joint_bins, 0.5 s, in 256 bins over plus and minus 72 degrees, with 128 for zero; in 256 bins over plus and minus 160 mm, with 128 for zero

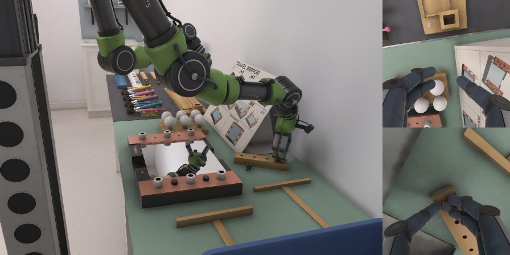R joints -13 25 57 21 -49 144, 642 -59 42, -3 -3 -100, -76 -65 5, 13, tips 0 -19 145, 12 12 146, -12 10 146. L joints 31 7 100 28 -78 136, 511 423 152, 0 0 -100, 97 -24 0, 33, tips 0 25 145, 12 -24 147, -12 -24 146. Torso joints 717. Base. Camera 90 -871 505, 27 89 -37, 96 -28 3

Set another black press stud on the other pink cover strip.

128 127 132 127 125 129 10 128 130 128 128 127 128 128 127 128 128 128 128 128 128 128 65 128 128 128 128 128 128 128 128 128 128 128 128 128
